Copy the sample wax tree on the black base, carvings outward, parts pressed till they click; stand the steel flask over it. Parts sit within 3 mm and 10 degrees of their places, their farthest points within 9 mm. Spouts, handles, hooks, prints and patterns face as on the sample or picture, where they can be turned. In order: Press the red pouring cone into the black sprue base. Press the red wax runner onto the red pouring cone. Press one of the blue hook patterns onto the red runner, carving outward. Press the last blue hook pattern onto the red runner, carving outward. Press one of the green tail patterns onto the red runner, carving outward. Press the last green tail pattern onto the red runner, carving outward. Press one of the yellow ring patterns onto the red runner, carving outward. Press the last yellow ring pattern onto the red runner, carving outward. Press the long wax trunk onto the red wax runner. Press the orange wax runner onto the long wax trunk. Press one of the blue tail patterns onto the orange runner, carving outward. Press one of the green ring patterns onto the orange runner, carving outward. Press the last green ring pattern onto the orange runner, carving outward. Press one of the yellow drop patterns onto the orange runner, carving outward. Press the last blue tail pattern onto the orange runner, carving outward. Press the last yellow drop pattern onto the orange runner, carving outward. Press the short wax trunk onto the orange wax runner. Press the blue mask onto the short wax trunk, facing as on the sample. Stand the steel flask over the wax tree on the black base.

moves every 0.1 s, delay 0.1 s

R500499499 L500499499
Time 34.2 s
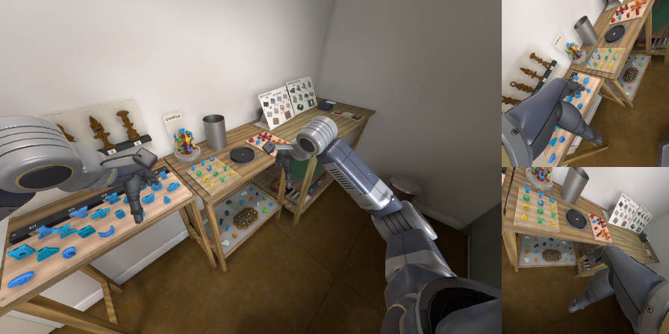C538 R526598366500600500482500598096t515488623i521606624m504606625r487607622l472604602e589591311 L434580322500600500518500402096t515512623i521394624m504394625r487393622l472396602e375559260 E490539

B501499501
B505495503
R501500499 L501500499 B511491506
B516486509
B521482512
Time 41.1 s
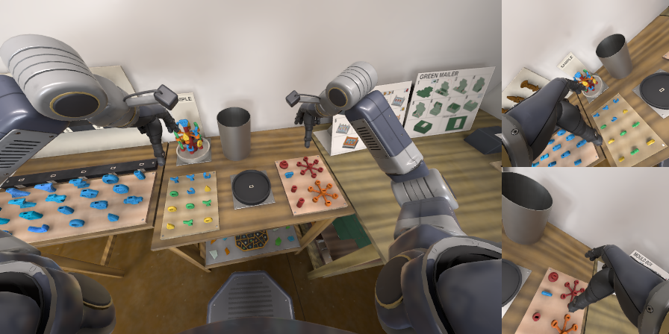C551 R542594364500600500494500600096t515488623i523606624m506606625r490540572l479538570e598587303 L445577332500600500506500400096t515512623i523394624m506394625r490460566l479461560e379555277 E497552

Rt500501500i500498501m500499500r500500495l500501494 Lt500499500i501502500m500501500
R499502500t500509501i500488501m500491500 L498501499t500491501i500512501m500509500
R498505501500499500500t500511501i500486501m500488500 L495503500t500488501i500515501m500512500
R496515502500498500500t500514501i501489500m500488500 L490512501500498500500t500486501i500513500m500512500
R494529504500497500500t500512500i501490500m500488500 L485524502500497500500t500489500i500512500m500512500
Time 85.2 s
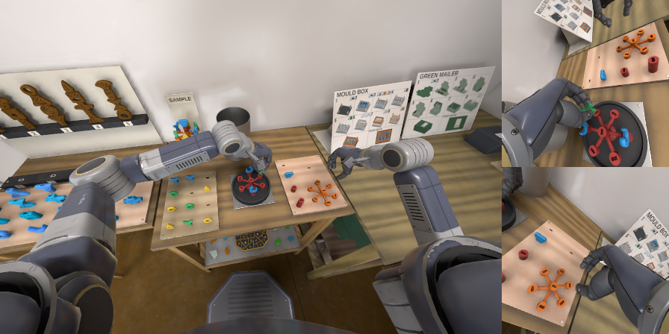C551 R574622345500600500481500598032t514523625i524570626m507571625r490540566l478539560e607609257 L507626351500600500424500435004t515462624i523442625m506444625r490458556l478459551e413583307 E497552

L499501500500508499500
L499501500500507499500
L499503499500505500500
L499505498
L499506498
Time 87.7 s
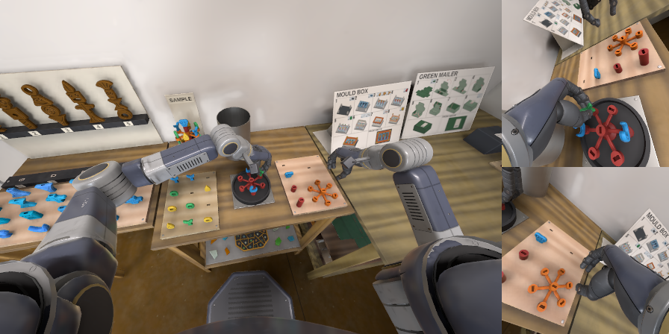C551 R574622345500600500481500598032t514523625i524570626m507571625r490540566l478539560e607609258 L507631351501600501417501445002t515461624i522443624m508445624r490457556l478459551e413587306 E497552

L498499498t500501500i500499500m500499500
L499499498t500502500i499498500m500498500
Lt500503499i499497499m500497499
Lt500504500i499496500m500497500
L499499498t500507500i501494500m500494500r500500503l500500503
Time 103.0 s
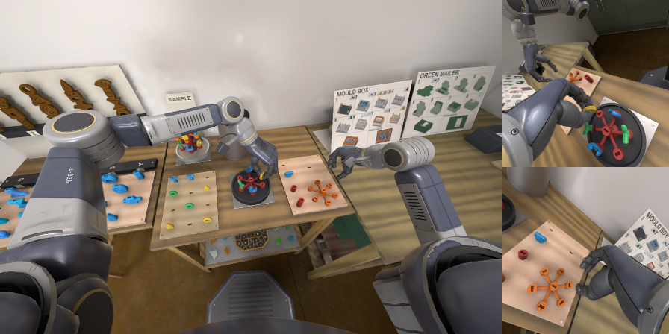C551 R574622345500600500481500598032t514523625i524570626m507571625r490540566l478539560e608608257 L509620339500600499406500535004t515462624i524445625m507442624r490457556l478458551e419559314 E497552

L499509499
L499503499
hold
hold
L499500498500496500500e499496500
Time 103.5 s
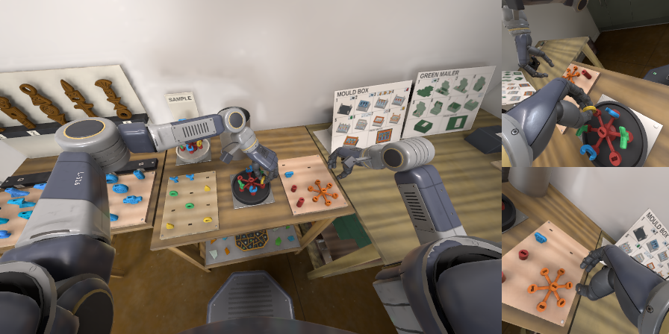C551 R574622345500600500481500598032t514523625i524570626m507571625r490540566l478539560e608608257 L510626339500600500406500533004t515462624i524445625m507442624r490457556l478458551e420562314 E497552

L499500498500493500500e495493498
L498500498500492500500
L498501498500493500500
L499503498500495500500
L499505499
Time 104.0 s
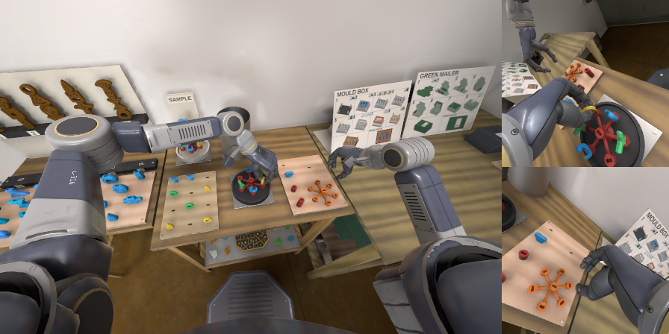C551 R574622345500600500481500598032t514523625i524570626m507571625r490540566l478539560e608608257 L509627339500600500403500523004t515462624i524445625m507442624r490457556l478458551e418560313 E497552

L499506500
L499505500
L499503499
hold
hold
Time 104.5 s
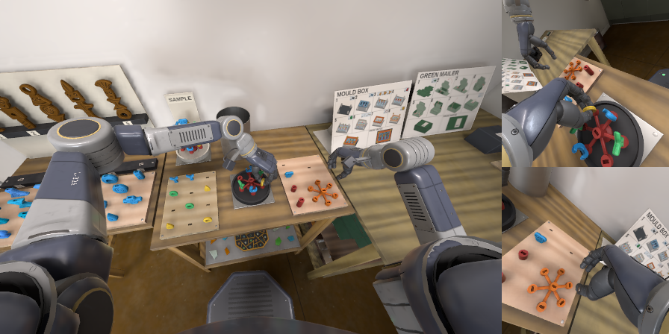C551 R574622345500600500481500598032t514523625i524570626m507571625r490540566l478539560e608608257 L509629339500600500402500521004t515462624i524445625m507442624r490457556l478458551e417562313 E497552

hold
L499503499t504480492i497511495m499509496r500500501l500501501
L499506499t505471486i496515493m498514493
L499508499t505470486i496515493
L498509500i497515493r500500499
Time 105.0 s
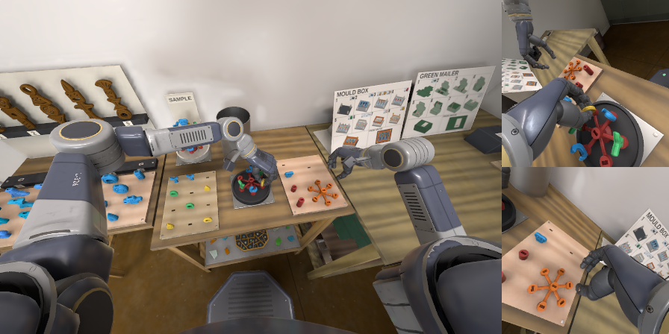C551 R574622345500600500481500598032t514523625i524570626m507571625r490540566l478539560e608608257 L510630339500600500402500521002t514462623i522446625m505443624r490457557l478459551e418563313 E497552

L498509500t506470485i498516493m501513494l501499499
hold
hold
hold
L498503500t504477490i500513495m499510495
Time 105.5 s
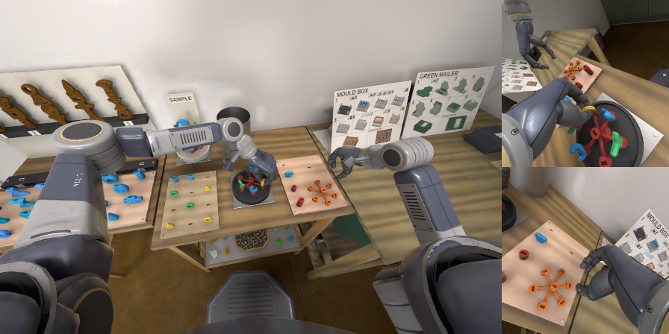C551 R574622345500600500481500598032t514523625i524570626m507571625r490540566l478539560e608608258 L510630339501600500402501521002t514462623i521445625m506443624r490457556l478458551e418563314 E497552

L498498500t501492498i500504499m500504499
L499498500t500501500i499500500m500499500
Lt500502500i499498500m500498500
Lt500503499i499497499m500497499
Lt500503500i499496500m500496500
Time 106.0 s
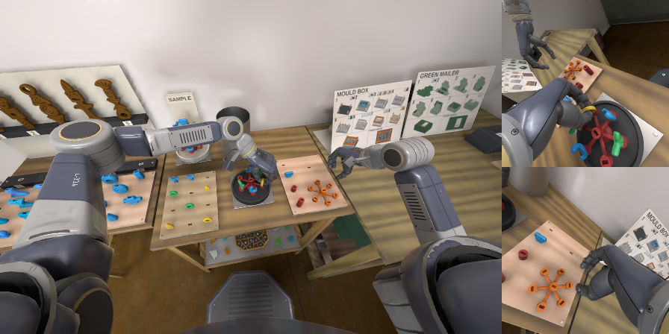C551 R574622345500600500481500598032t514523625i524570626m507571625r490540566l478539560e608608257 L509630339500600499402500521007t514464624i521443625m506441624r490457556l478458551e417563313 E497552

Lt500505500i501494500m500495500r500501502l500501501
Lt501505501m500497501r500502506l501502505
Li503497500r500501505l500502504
L499498499r500501503l500502506
L499493499i501499500r500502504l500501504e500494500
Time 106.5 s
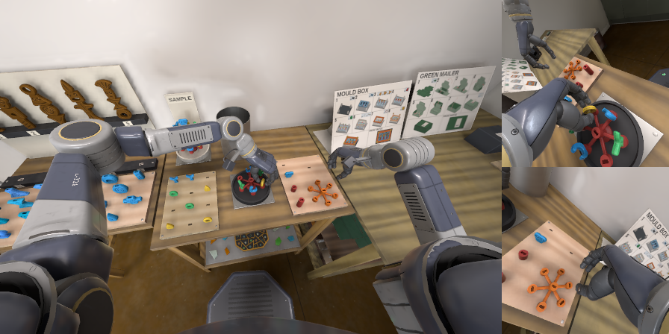C551 R574622345500600500481500598032t514523625i524570626m507571625r490540566l478539560e608608257 L509630339500600500402500521019t515470624i523437625m506436625r490459561l478460555e417563313 E497552

L498486498500501500500m500499500l501500504e499490500
L492476494500507500500e495490498
L484470488500515499500r500500502e491491496
L471479481500521499500e483496492
L461493474500526500500t500503500i501497500m500498500r500499501e481503491
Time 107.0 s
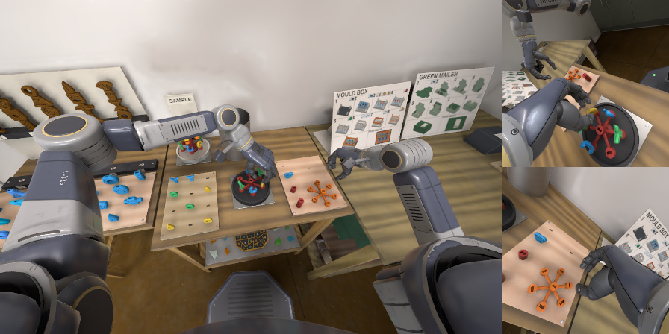C551 R574623344500600500481500598032t514523625i524570626m507571625r490540566l478539560e608609256 L505620336500600500407500536020t515471624i523436625m506435625r490461565l479461559e415559312 E497552

L456503471500528500500e479507489
L456510470500528500500e481508489
L457514470500528500500i500499500e481509488
L457514471500528501500e485507490
L457515471499528501500e485506489
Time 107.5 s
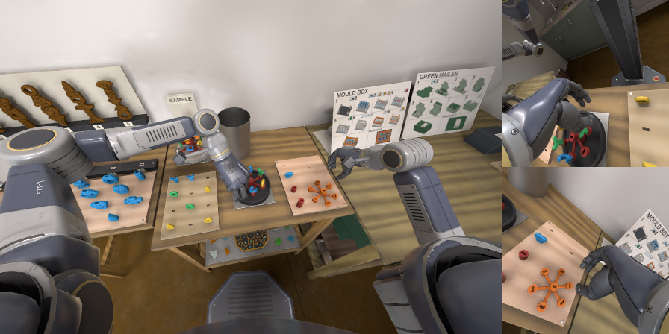C551 R574622345500600500481500598032t514523625i524570626m507571625r490540566l478539560e608609257 L482623321501600501436500577025t515473624i524433625m506433625r490460566l479460560e404562306 E497552

L458516471499528501500e487505490
L462518474500526500500e488505490
L468520478500523500500e491506492
L480522486500515501500e497507497
L492523493500507501500e502510501
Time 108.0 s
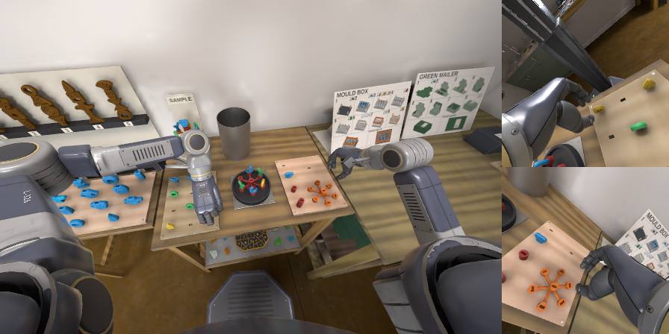C551 R574622345500600500481500598032t514523625i524570626m507571625r490540566l478539560e608609257 L463633308501600500478500598025t515473624i524433625m506433625r490460566l479460560e396564300 E497552

L498517498
L500511499
L500505499
hold
hold
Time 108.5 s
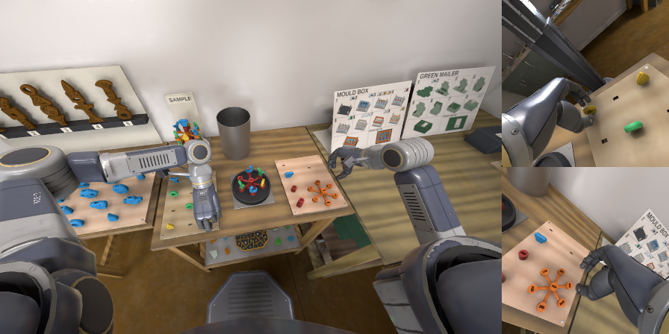C551 R574622345500600500481500598032t514523625i524570626m507571625r490540566l478539560e608608257 L462639307500600500482500598025t515473624i524433625m506433625r490460566l479460560e396568300 E497552

Lt500496500i500503500m500503500
Lt500495500i500504500m500504500
Li500504500m500504500
Lt500496500i500504500m500504500
L499500499t500496500i500504500m500504500
Lt500496500i500504500m500504500
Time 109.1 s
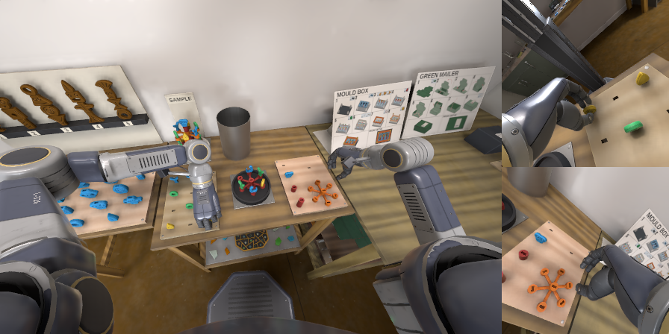C551 R574622345500600500481500598032t514523625i524570626m507571625r490540566l478539560e608608257 L462639307500600500481500598016t515468624i524437625m506438625r490460566l479460560e396568300 E497552

Lt500496500i500504500m500504500
Lt500499500i500501500m501500500
Lt501495498i499502499m500502499l500500499
Lt501490497i499505499m500504498r500500497l500500497
Lt501487495i499507498m499507497
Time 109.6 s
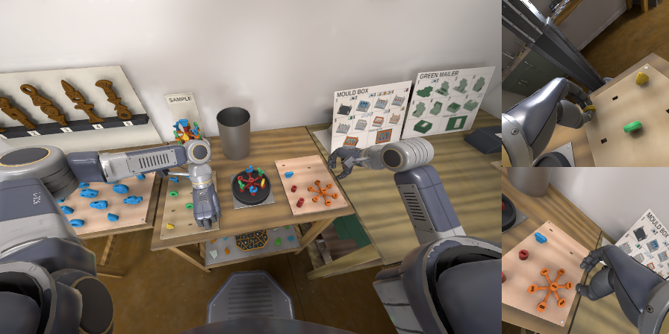C551 R574622345500600500481500598032t514523625i524570626m507571625r490540566l478539560e608608257 L461639307500600500481500598007t515464624i524442625m506442625r490460566l479460559e396568300 E497552

Lt501488496r500500497l501500497
L500499499r500500497l501500498
L500493499l500500498
L501487501500499500500r499500497l500500498
L506479509500491500500r499500497l500500498e500489501
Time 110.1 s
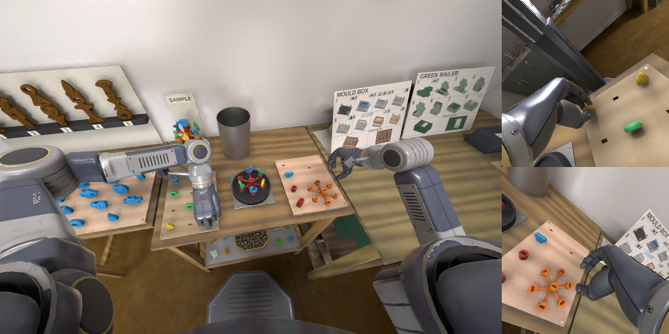C551 R574622345500600500481500598032t514523625i524570626m507571625r490540566l478539560e608608257 L462638307500600500481500598004t515462623i524443625m506443625r491460561l479460555e396567300 E497552

L513473519500483500500e501488502
L518472528500477500500r500499498l500499498e505489505
L522473533500475500500e509491508
L524474536500474500500e512492510
L525475536500474500500r500499499l500499499e512492509
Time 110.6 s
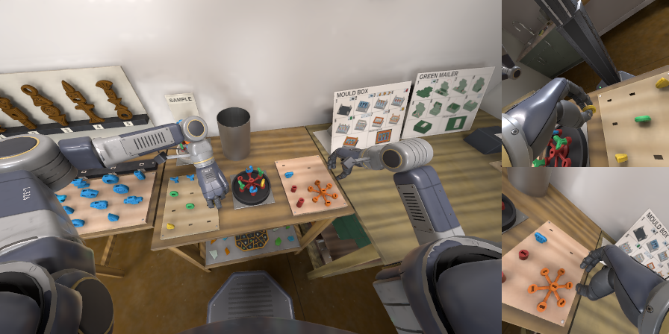C551 R574622345500600500481500598032t514523625i524570626m507571625r490540566l478539560e608609257 L469625319500600500451500587004t515462623i524443625m506443624r490459558l478459552e398562302 E497552

L525476536500474499500e511491508
L525480537500474499500e515492510
L524493537501474500500r500499499e514497509
L523507535501475500500e514505509
L516520524501480500500e508510506
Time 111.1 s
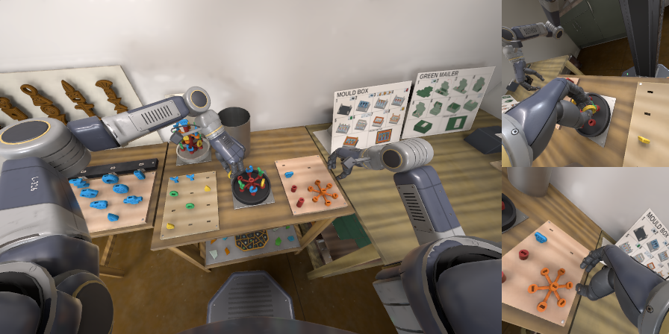C551 R574622345500600500481500598032t514523625i524570626m507571625r490540566l478539560e608608257 L482615338500600499418501558004t515462623i524443625m506443624r490459557l478458551e406558307 E497552

L508528511501486500500e502513501
L502524503501492500500e500510500
L499515499
hold
L499502498
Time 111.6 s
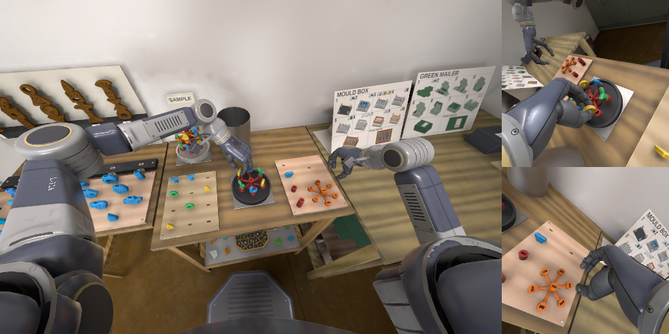C551 R574622344500600500481500598032t514523625i524570626m507571625r490540566l478539560e608608257 L488626347500600500405500533004t515462623i524443625m506443624r490458556l478458551e408562308 E497552

hold
Lt500489497i498506498r499499500
hold
L499501499500501499500
L499503498
L500504498499501499500
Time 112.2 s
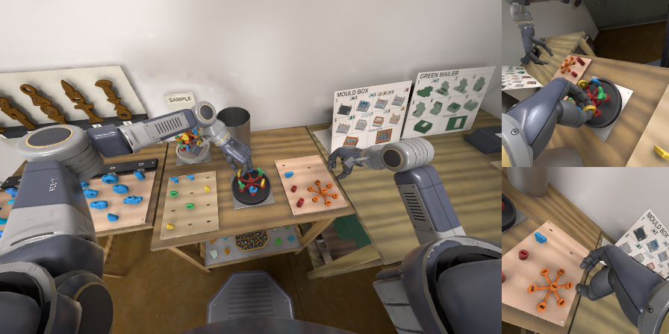C551 R574622345500600500481500598032t514523625i524570626m507571625r490540566l478539560e608608257 L488626347500600500406500533004t514462624i523443625m506443625r490457556l478458551e408563308 E497552

L500505499
L499505499
L498506499
hold
hold
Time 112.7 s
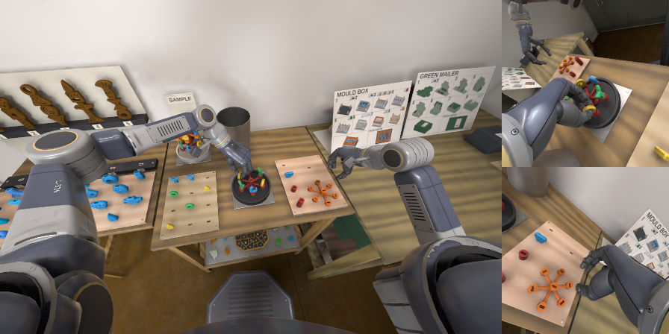C551 R574622345500600500481500598032t514523625i524570626m507571625r490540566l478539560e608608257 L488629347501600499406502534004t514462624i523443625m506443625r489457556l478458551e408565308 E497552

hold
hold
L499503499t502481492i499511496m500509496
L499507499t503472486i498515493m500514493
L499509499t503471485
L499510499t503470485i497516493m499514493
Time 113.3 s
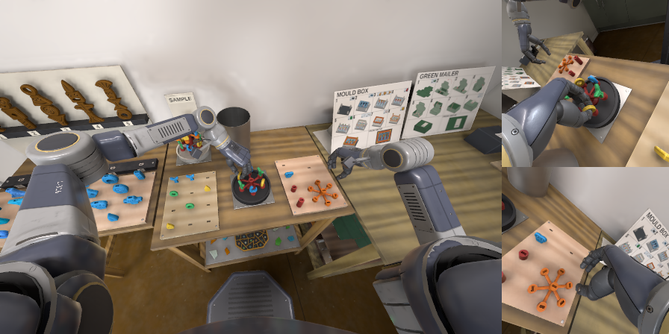C551 R574622345500600500481500598032t514523625i524570626m507571625r490540566l478539560e608608257 L488630347501600499406502534002t515461624i524444625m507444624r489457556l478458551e408566308 E497552

hold
Lt504470485i497514494
hold
hold
L498504498t502476490i497511496m497511495
L498499498t501492498i499504499m498504499
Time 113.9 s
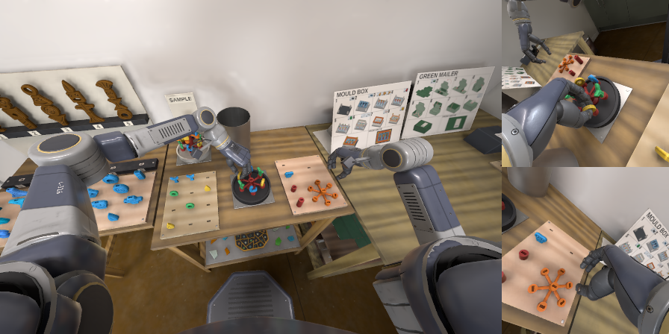C551 R574622345500600500481500598032t514523625i524570626m507571625r490540566l478539560e608608258 L488631348502600499406502534002t516461623i525444624m509444624r489457556l478458551e408567309 E497552

L499499498t500501500i500499500m500499500
Lt500502500i500498500m501498500
L498500498t500503499i500497499m501497499
Lt500504499i500496499m501497499
Lt499506500i500494500m500494500r500501502l500501501
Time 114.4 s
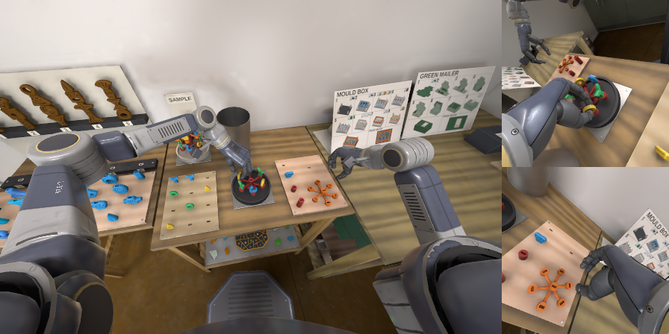C551 R574622345500600500481500598032t514523625i524570626m507571625r490540566l478539560e608608257 L487630347501600499406501534008t516464624i525441625m510441624r489457556l478458551e408566308 E497552

Lt499505501i499495501m498495501r500502506l501502505
Li499498501m497497501r500501504l500501504
L500498499l500501502
L500492499r500500502l500500502e501492501
L497486498500497500500
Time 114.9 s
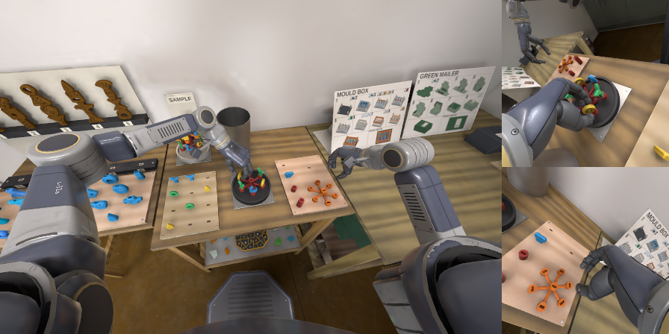C551 R574622345500600500481500598032t514523625i524570626m507571625r490540566l478539560e608608257 L487630347501600499406501534020t515470624i524436625m508436625r490459561l478460555e408566308 E497552

L486482497501486500500
R499499498 L473481495501473500500r500500502l501500502
R495496496 L462485493500465500500e455476463
R492493494 L460491492500464500500r500500502e461475461
L475496495500477500500l500500501e476497474
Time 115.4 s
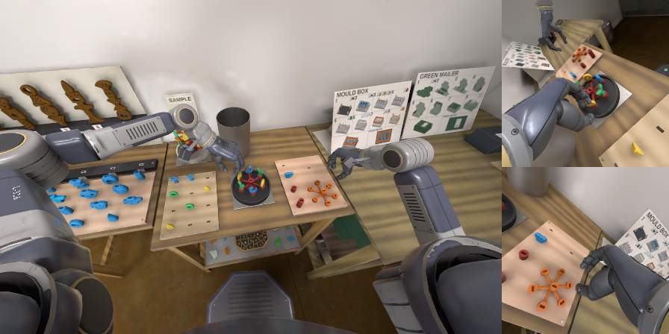C551 R574622344500600500481500598032t514523625i524570626m507571625r490540566l478539560e608609257 L477622345501600500400501500020t515470624i524436625m507436625r490459564l478460558e394557298 E497552

Le489525490
L501500500r500501501e497539497
Le500541497
Le503540497
L499499498500500500500e506542496
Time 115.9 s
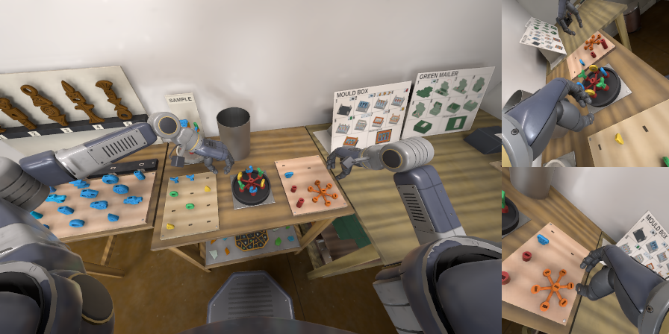C551 R573621343500600500481500598032t514523625i524570626m507571625r490540566l478539560e608608257 L471622344501600500402501480020t515471624i524436625m507436625r490460566l478460559e387568290 E497552

R499498498 Le510541497
Le513539498
L500500499t500502500i500497500m499498500e516538498
R490500493 L487499497500488500500t500503500m499497500e507535485
R477501483 L469498494500472501500e490524467
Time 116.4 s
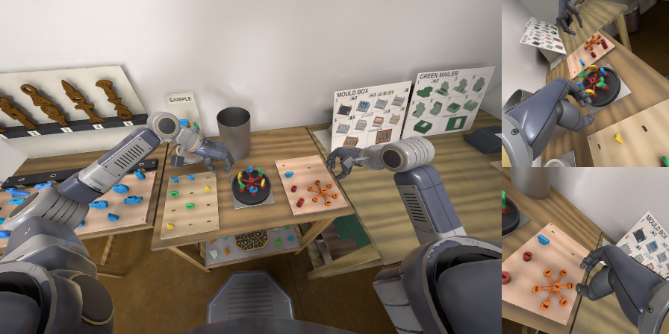C551 R573620343500600500481500598032t514523625i524570626m507571625r490540566l478539560e609608258 L471621344501600500402501479020t515471624i524436625m507436625r490460566l478460559e393590288 E497552

R466503475 L457497492500462501500e481513459
R461506472 L455496491500460500500e482508459
R460510472 L457497492500460500500e486507462
R462512474 L458498493499461500500
R467515477 L458498493499461501500
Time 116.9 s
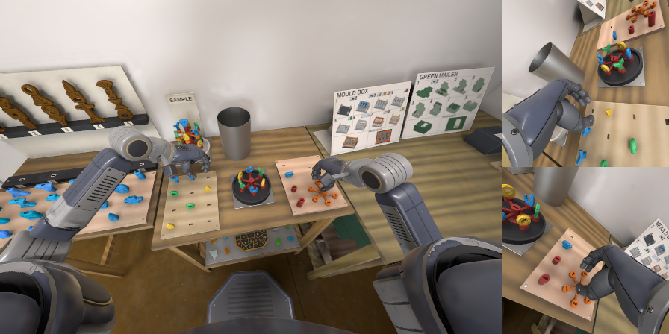C551 R556624332500600500481500598032t514523625i524570626m507571625r490540566l478539560e603614255 L451620341501600501435501424025t515473624i524433625m506433625r490460566l478460559e386599268 E497552

R472517480 L458498493499460501500
R481518486 L460500493500462500500
R492519493 L462503493500464500500
R499517498 L472505494499472501500e501504492
R501512499 L484507497499483501500e501502497
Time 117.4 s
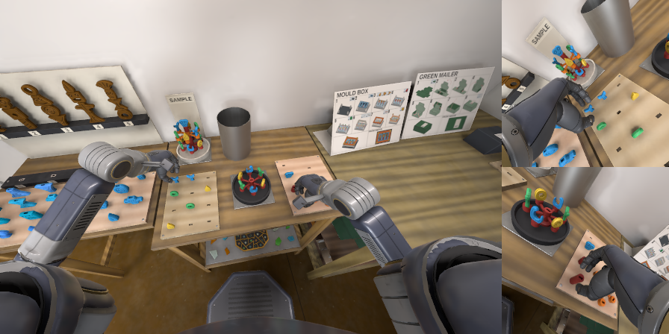C551 R543633323500600500481500598032t514523625i524570626m507571625r490540566l478539560e597620249 L428620338501600501502501400025t515473624i524433625m506433625r490460566l478460559e386604254 E497552

R501506499 L493505499500491501500e501501499
hold
hold
L501500499
hold
hold
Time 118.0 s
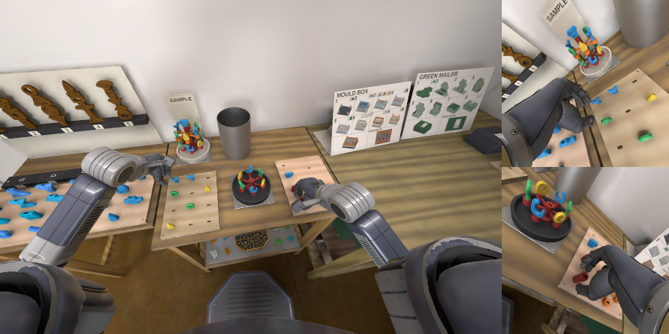C551 R543636323500600500481500598032t514523625i524570626m507571625r490540566l478539560e597620246 L424622337500600500519501402025t515473624i524433625m506433625r490460566l478460559e386605253 E497552

hold
R501500500 L501499499
hold
R501500499 L501500499
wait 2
Rt501507500i500494500m500495500
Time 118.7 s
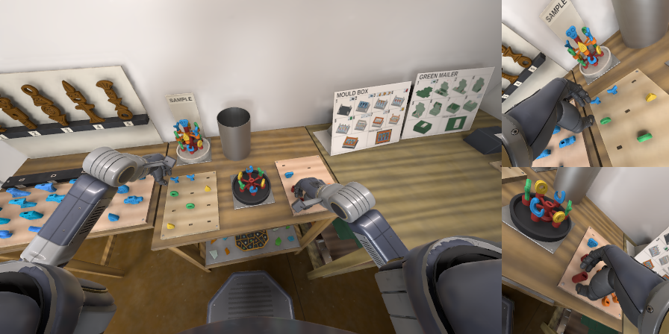C551 R544637323500600500481500598032t514523625i524570626m507571625r490540566l478539560e597620246 L424623337500600500519500402025t515473624i524433625m506433625r490460566l478460559e386605253 E497552

hold
Rt500507500i500493500m500495500
Rt500505500i500493500m500495500
Rt500505500i500494500m500495500
Rt500506500i500493500m500494500
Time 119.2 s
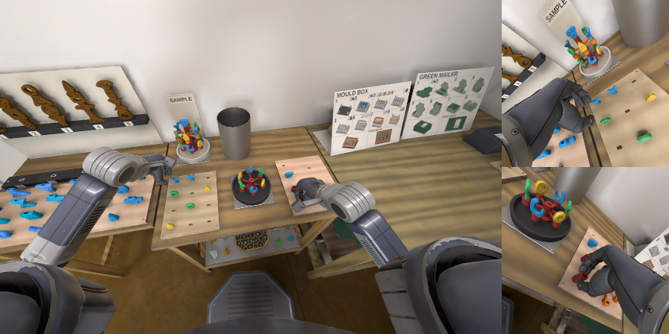C551 R544637323500600500481500598017t515531625i524562626m506565625r490540566l478539560e597620246 L424623337500600500519500402025t515473624i524433625m506433625r490460566l478460559e386605253 E497552

Rt500501499i500498499m500494499
Rt500505498i499496498m500498499
Rt501512496i499495498m500497498r500500498l501501498
R501499499500501500500t501516495i499494498m499497498r500500497
Rt501513496l501501497
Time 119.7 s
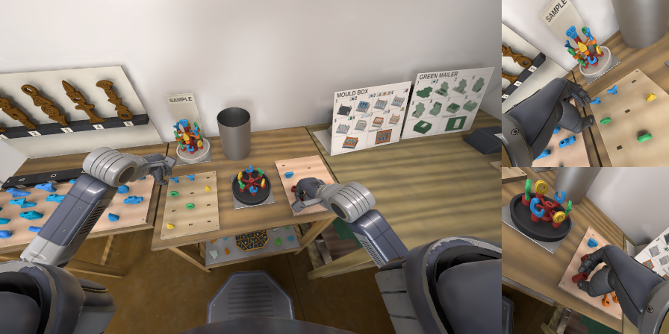C551 R544637323500600500481500598012t515533624i524559626m507561625r490540565l479539558e597620246 L424623337500600500519500402025t515473624i524433625m506433625r490460566l478460559e386605253 E497552

Rt501511497m500495498r500500497
R500498499r500500497l500500498
R500493499r500500497l500500498
R497485500e501501518
R487477505t502511497r500500497l500501498e497502538
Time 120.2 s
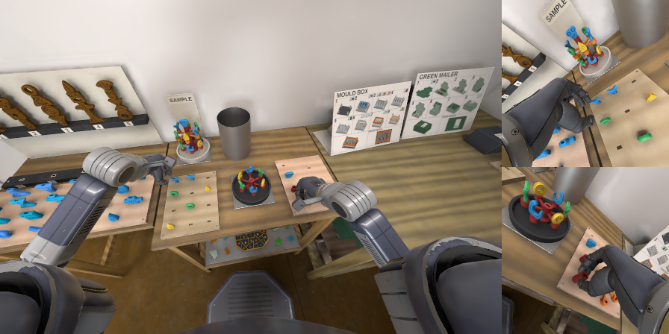C551 R544634323500600500482500598011t514534624i525559626m507561625r491540561l479540555e596620247 L424623337500600500519500402025t515473624i524433625m506433625r490460566l478460559e386605253 E497552

R477473510e496497558
R469473513r499501497l500501498e501484571
R465474515e497477575
R462474517e484476572
R459474517t502512497i498493498m499494498r500501499l500501498e473476566
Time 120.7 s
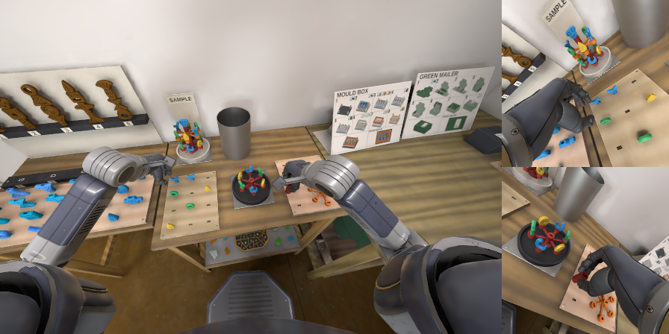C551 R529620330500600500482500598011t515533624i525559626m507561625r490541557l478541552e595615277 L424622337500600500519500402025t515473624i524433625m506433625r490460566l478460559e386604253 E497552

R457474517e467474559
R456476518e465474550
R456487518r500502499
R458501517
R470517512t502513496 L501499499
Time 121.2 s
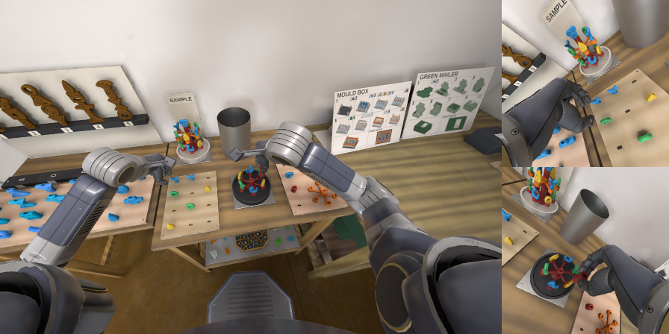C551 R506610340500600499482501598011t515533625i524559626m506561625r490543556l478542551e578602307 L424623337500600500519500402025t515473624i524433625m506433625r490460566l478460559e386605253 E497552

R485527506t502515495i498492497m500494497
R496525502i498491497
R500516500e505506494
R501508499t501515495e504502497
hold
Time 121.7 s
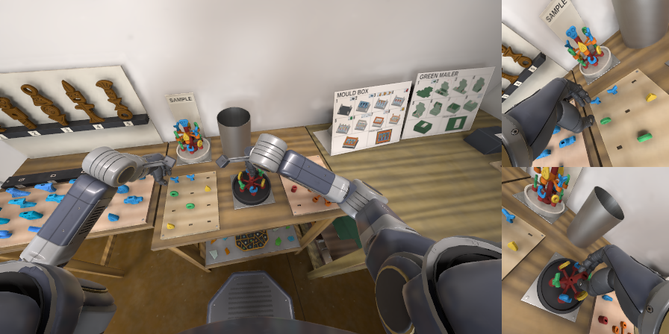C551 R499621343500600500482500598011t515534625i524559626m506561625r490543556l478542550e573605307 L424622337500600500519501402025t515473624i524433625m506433625r490460566l478460559e386605253 E497552

hold
hold
R500500498500499500500
R500502498
R501504498
R501505499
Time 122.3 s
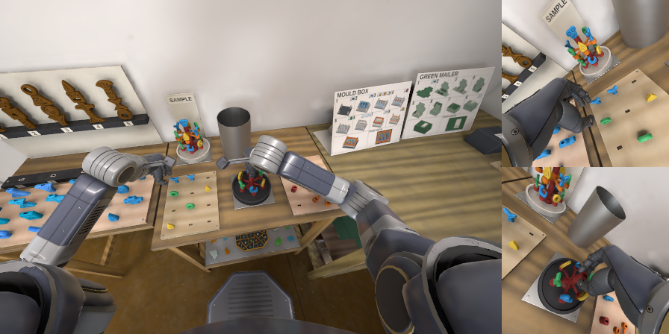C551 R499621343500600500481500598011t515534624i524559626m506561625r490543556l478542550e573605306 L424622337500600500519500402025t515473624i524433625m506433625r490460566l478460559e386605253 E497552

R501505499
R501505499
R501504499
hold
hold
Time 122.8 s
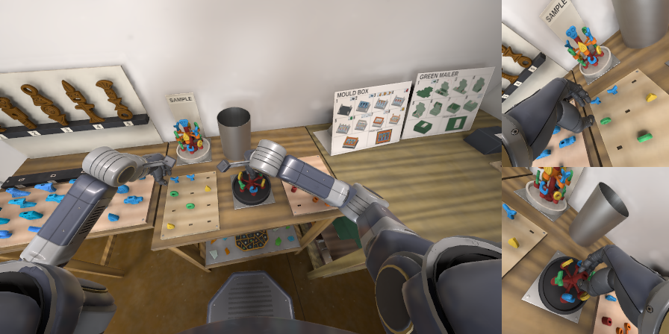C551 R499624343500600500481500598011t515534624i524559626m506561625r490543556l478542550e574607304 L424622337500600500519500402025t515473624i524433625m506433625r490460566l478460559e386605253 E497552

hold
R501503499t502523491i498487495m500489495r500500501l500500501
R501507498t504532485i497482492m499485492
R501510498t504533485
R501512499i496483493m499485493r500500499
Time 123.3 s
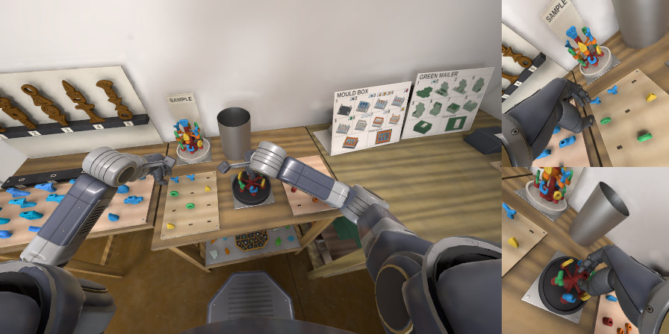C551 R499625343500600501481499598009t515535624i525558625m506560624r490543557l478542551e574608304 L424622337500600501519501402025t515473624i524433625m506433625r490460566l478460559e386605253 E497552

R501511499
Rt504533485
hold
hold
R501504499t503525489i497488495m500489495
